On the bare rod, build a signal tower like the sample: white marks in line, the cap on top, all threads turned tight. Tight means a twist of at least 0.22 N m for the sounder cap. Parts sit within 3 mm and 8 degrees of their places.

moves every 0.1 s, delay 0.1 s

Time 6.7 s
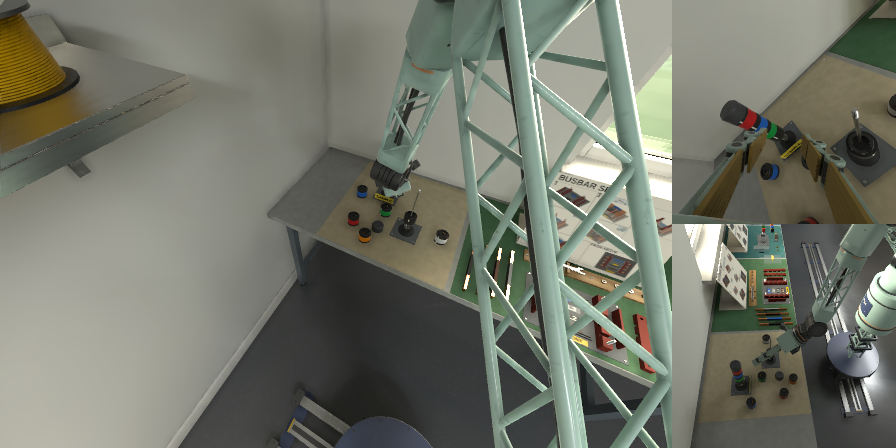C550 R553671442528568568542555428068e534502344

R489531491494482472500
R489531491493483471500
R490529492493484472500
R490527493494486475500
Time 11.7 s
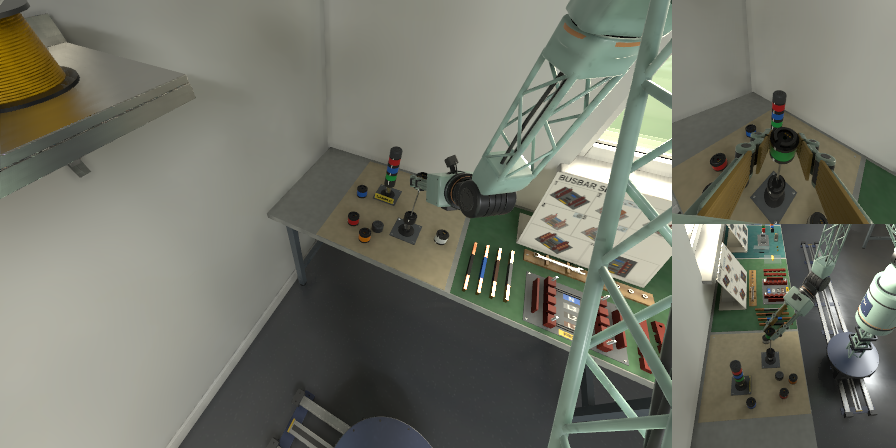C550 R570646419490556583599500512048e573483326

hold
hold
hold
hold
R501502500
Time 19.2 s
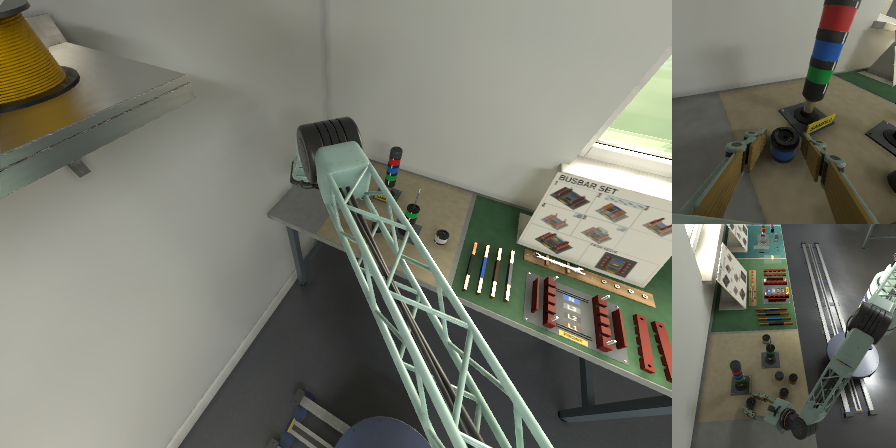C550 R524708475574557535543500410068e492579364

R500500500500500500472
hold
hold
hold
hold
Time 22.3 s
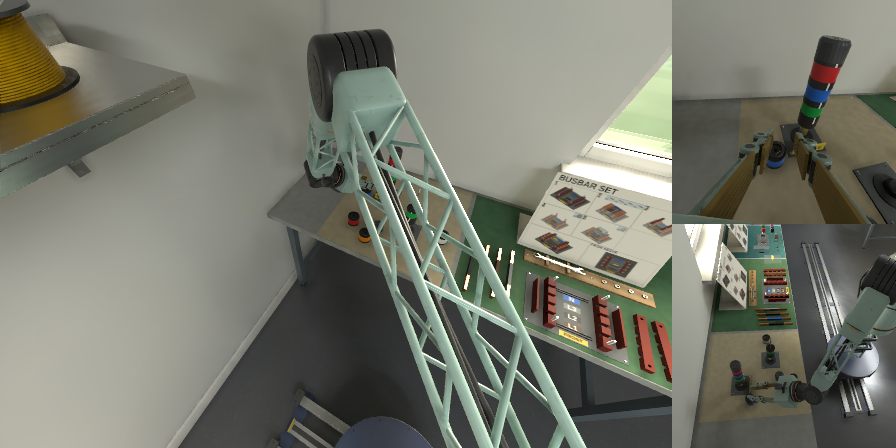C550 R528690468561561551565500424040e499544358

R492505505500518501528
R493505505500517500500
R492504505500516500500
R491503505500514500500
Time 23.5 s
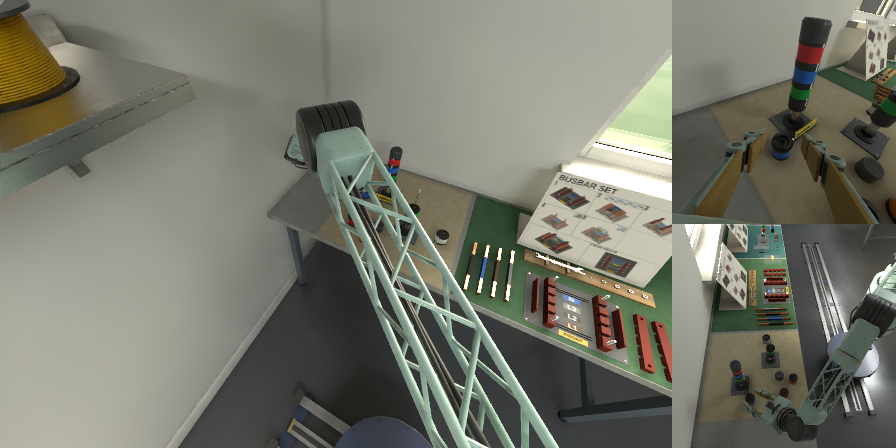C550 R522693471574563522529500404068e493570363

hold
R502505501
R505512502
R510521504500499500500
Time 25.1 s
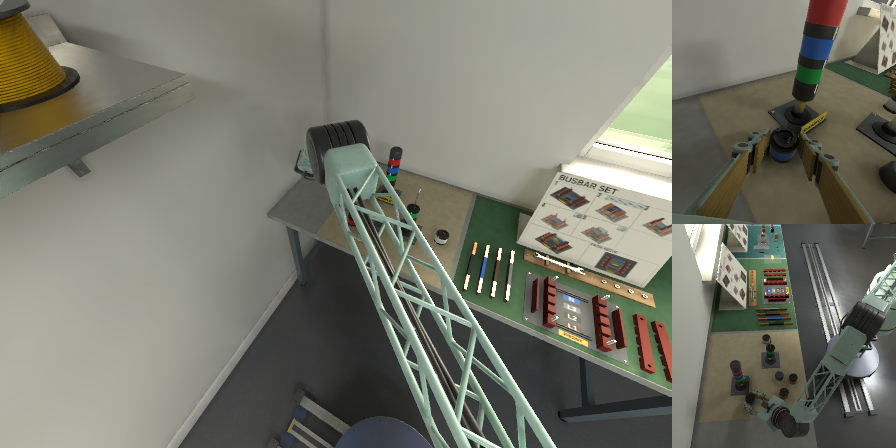C550 R529708474574562524531500405048e497582366

hold
hold
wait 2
R501494499500497500500
R502486498500494500500
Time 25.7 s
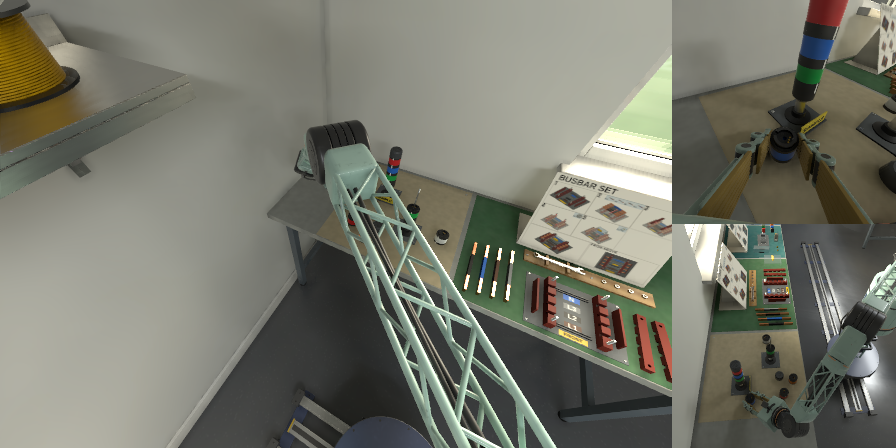C550 R530708473574562525533500405048e497580366

R504478494500489501500
R506475491499486502500
R509474487499484502500
R511475486498482502500
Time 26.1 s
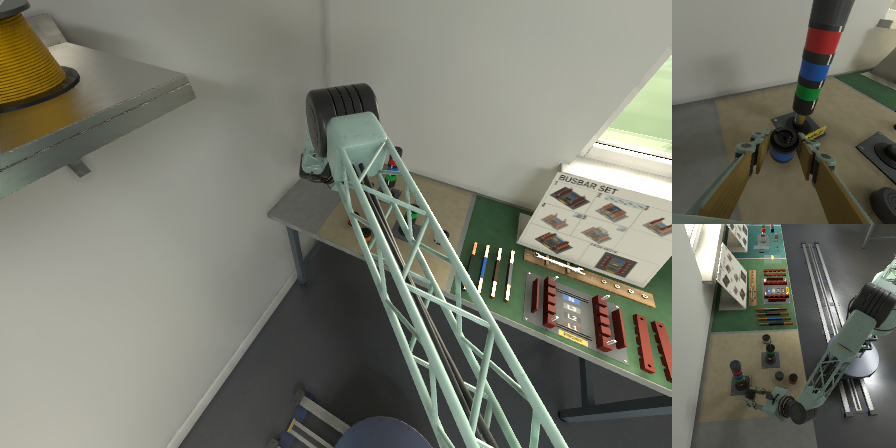C550 R532698470566562542552501415048e500555362

R512477484497480501500
R512479483497481501500
R512480484498482501500
R511481486498482501500
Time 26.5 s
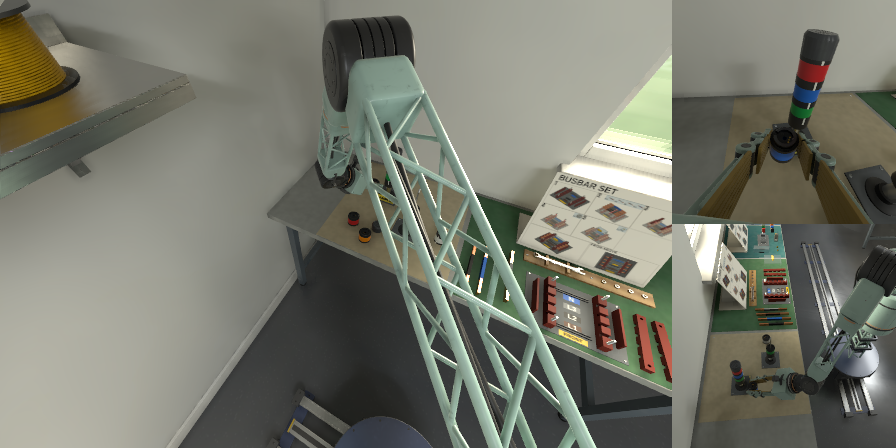C550 R537687462548563561578501438048e510532357

R511481487498482500500
R511482488498482500500
R511483488499483501500
R511483488499483501500
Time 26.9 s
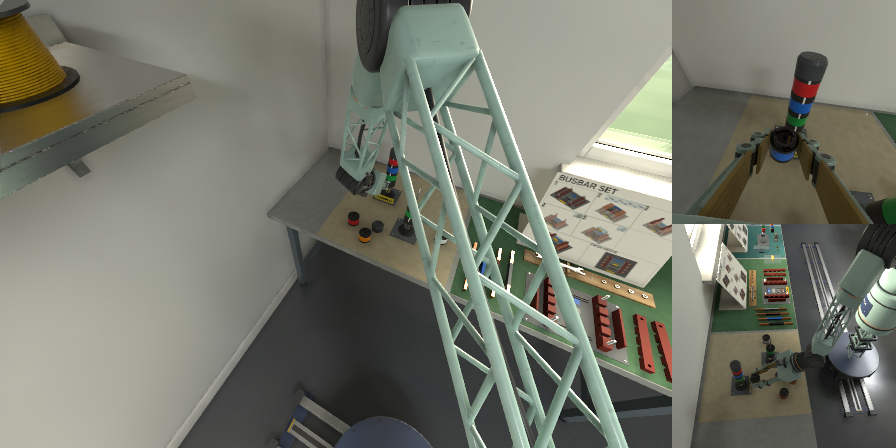C550 R541680457532564569591500458048e523517352

R511483488499482500500
R511482489499481500500
R511482490499481501500
R511481490500481501500
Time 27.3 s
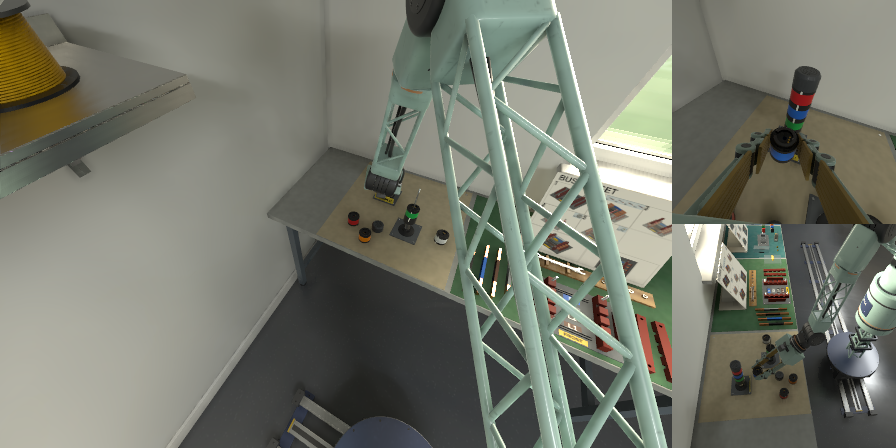C550 R546673451513566574599499484048e538507348

R511481490500481501500
R511482490500480501500
R511482490500480501500
R511483490500481502500
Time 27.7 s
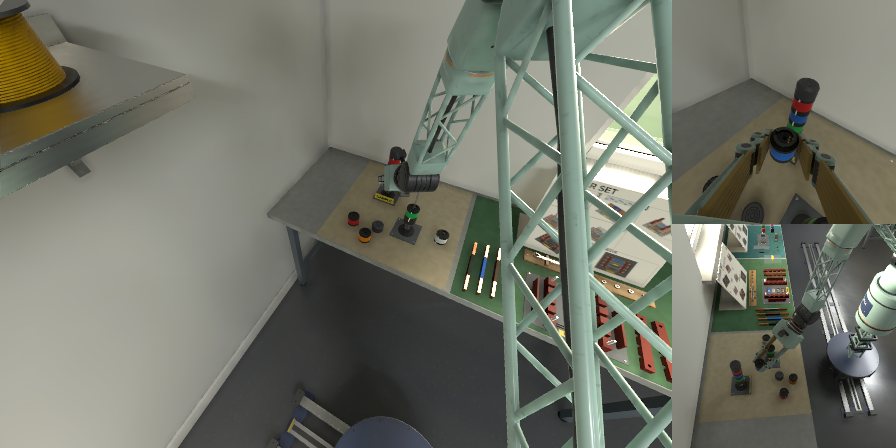C550 R550664444490566574599499515048e555498342

R510483491500482502500
R511484491500481501500
R511484491501481501500
R512484490501481502500
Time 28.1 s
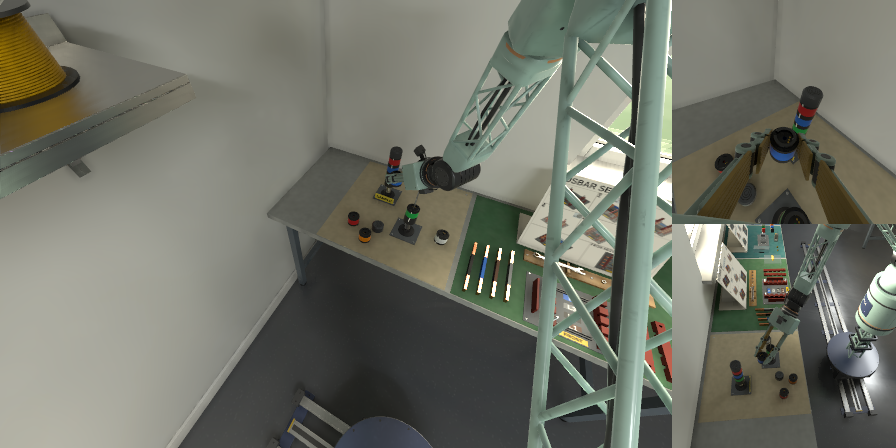C550 R554659439473566570593499537048e570493336

R511485490501481502500
R512485490501481501500
R512485490501481501500
R513485488501480502500
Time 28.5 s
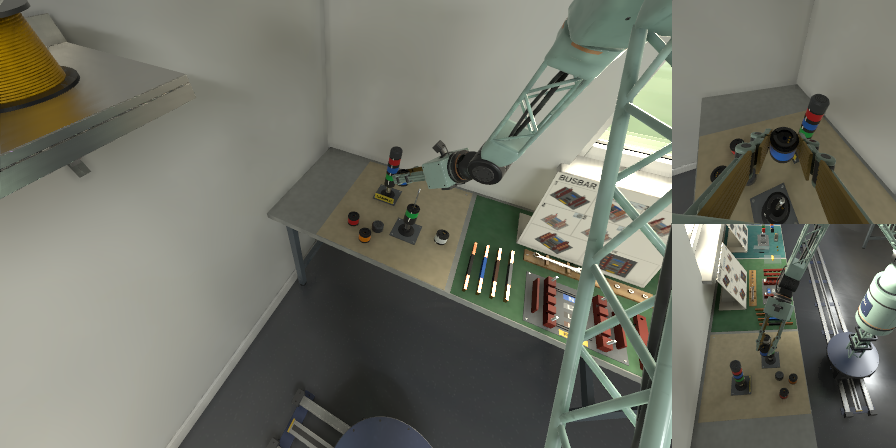C550 R560652433452566559577499564048e583491332

R514485487501478502500
R516486486501476502500
R517487484501474502500
R517489483501475502500
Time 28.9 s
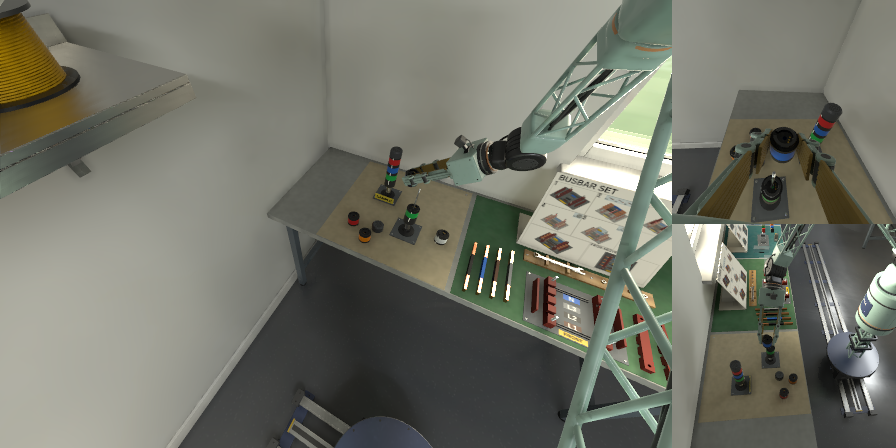C550 R566647426436565542554499584048e596493329

R515493485501477503500
R512497490501481503500
R507500495500486502500
R503501499500492501500
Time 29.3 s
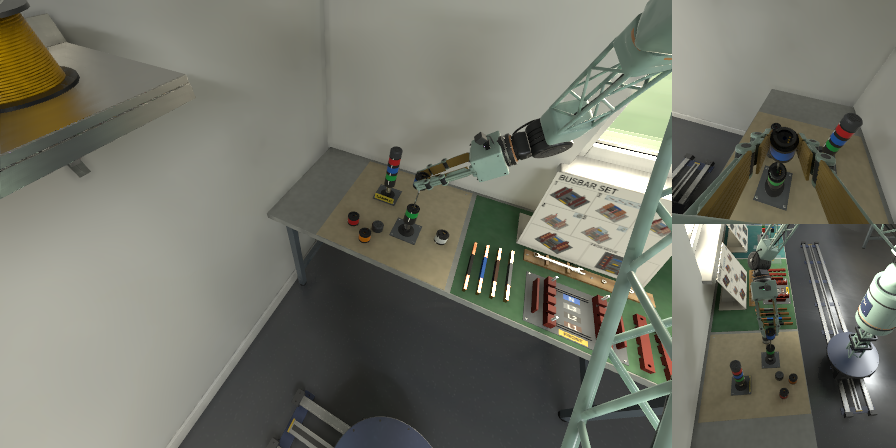C550 R571645420426563522529500596048e603500332

hold
hold
hold
hold
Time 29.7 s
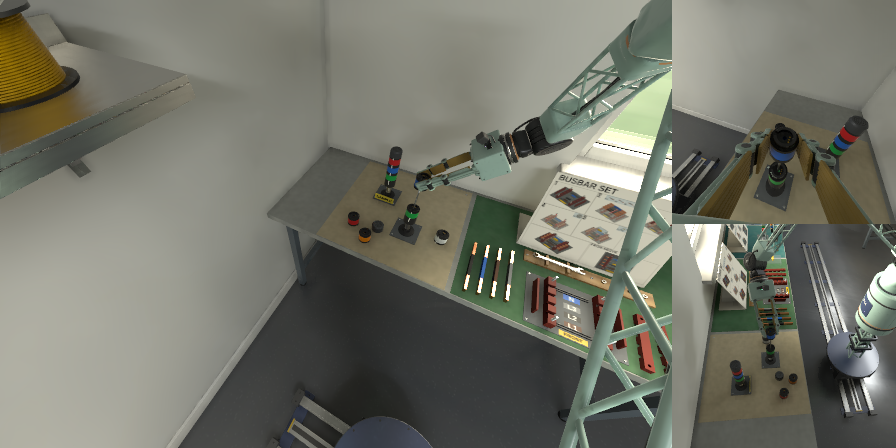C550 R571645420425563520526500597048e604502333

hold
R500502500
R500504499500499500500
R500507500
R500509500
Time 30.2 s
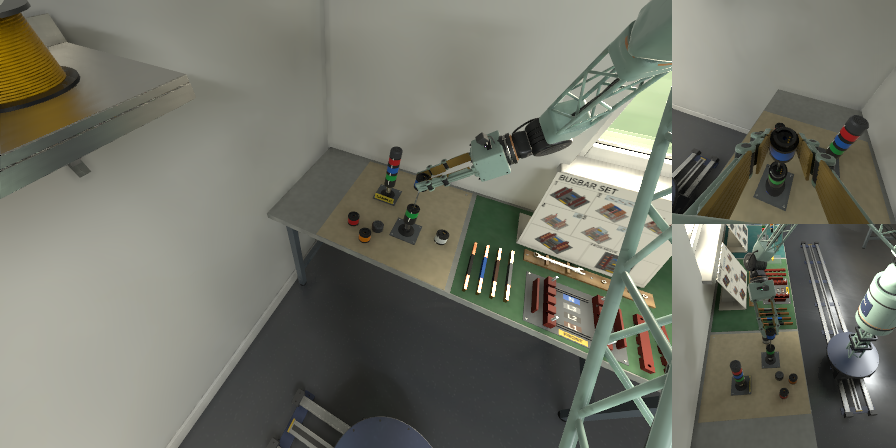C550 R571646420425563520525500597048e604503334

R500510500
R500512500
R500518500
R500525500
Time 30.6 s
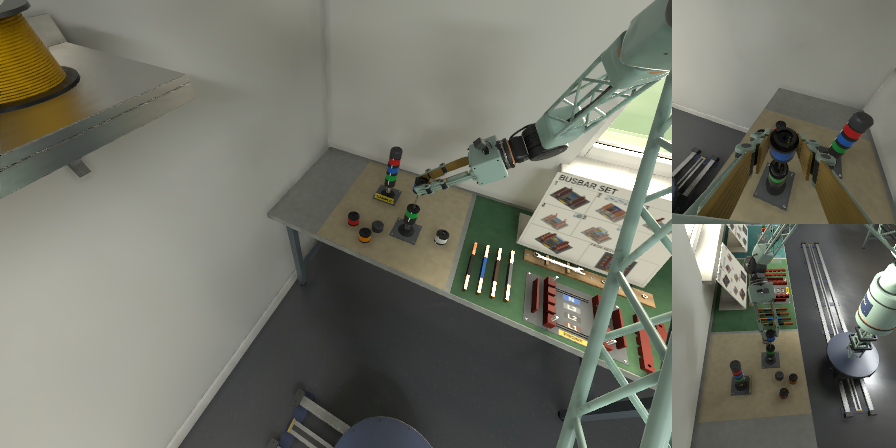C550 R571652420425563520525500597048e605507337

R500533500
R500538500
R500534501
R500525500
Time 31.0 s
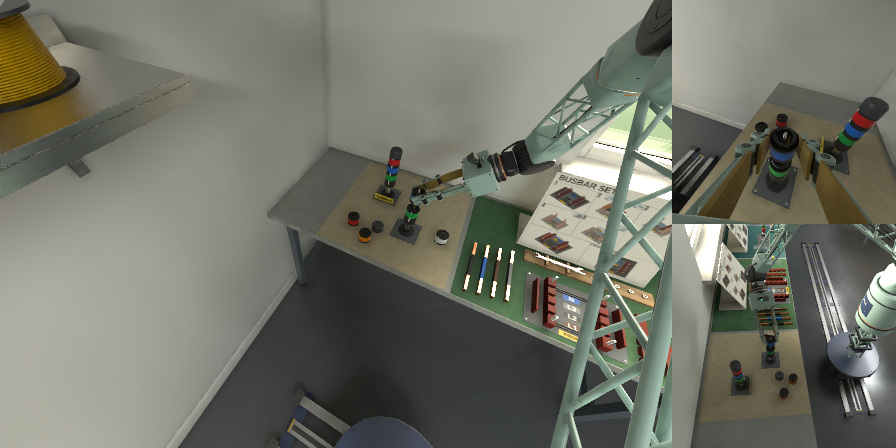C550 R571666420424562519525501597048e608518342

R501516499
R500510500
R500504500
hold
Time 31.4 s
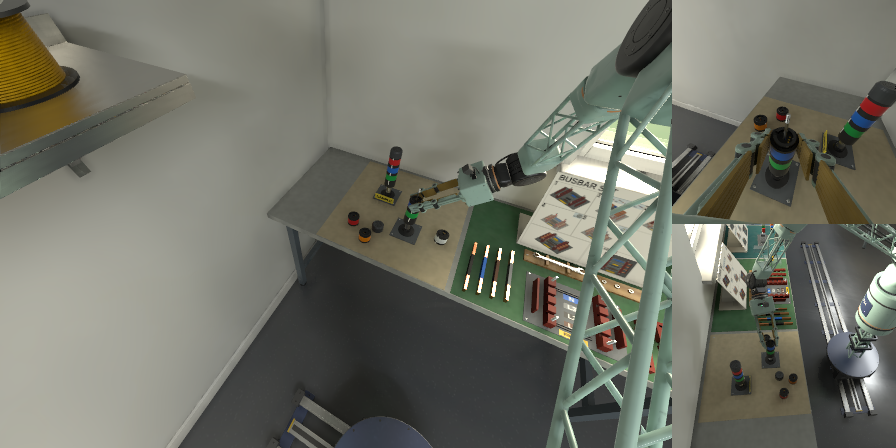C550 R571673420424563520525500597048e608521344

hold
R500500500500500500525
hold
hold
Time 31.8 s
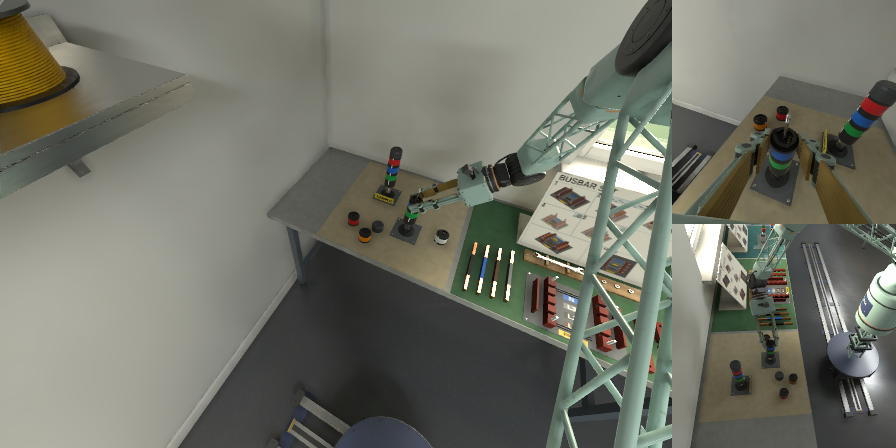C550 R571673420425563520525500597053e608521344

hold
hold
hold
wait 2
R507499498
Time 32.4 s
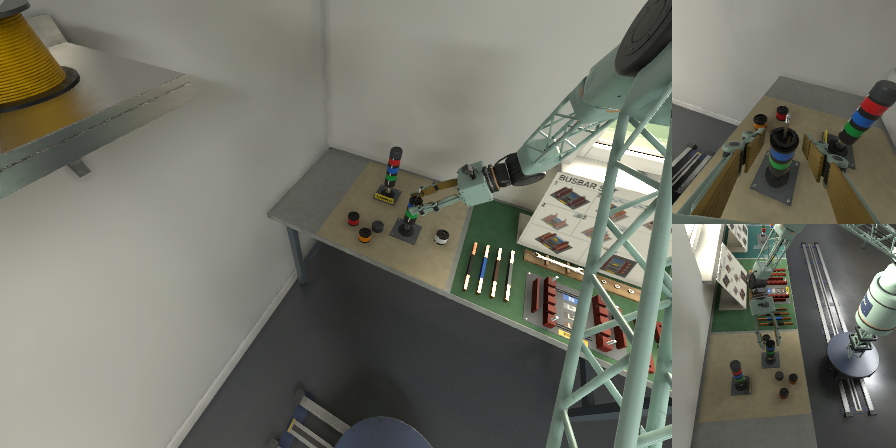C550 R571673420425563520525500597073e608521344

R516498495
R528496491500501500500
R533495489500504500500
R523498485500510500500
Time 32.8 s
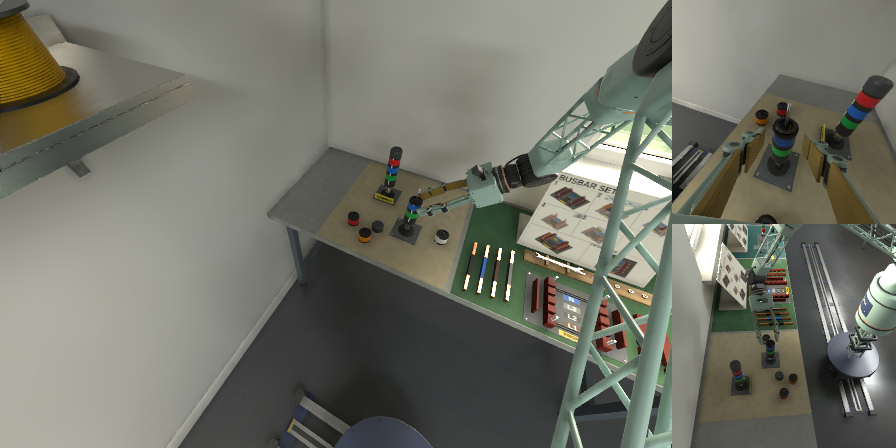C550 R583671416426563524530500595073e615519340

R506501482500516500500
R495504481500519499500
R493505481499519498500
R491505482498518498500
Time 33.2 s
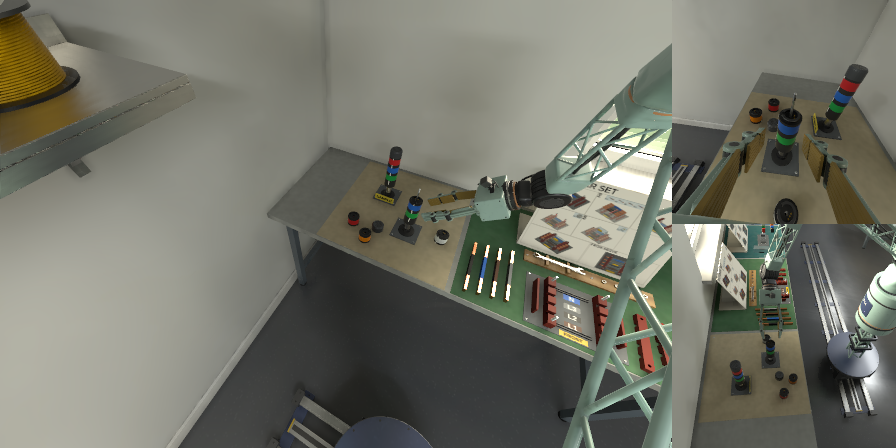C550 R582673409434563541553499585073e616510334

R489505484498517499500
R488505485498517499500
R487506487499517499500
R485505489499517499500
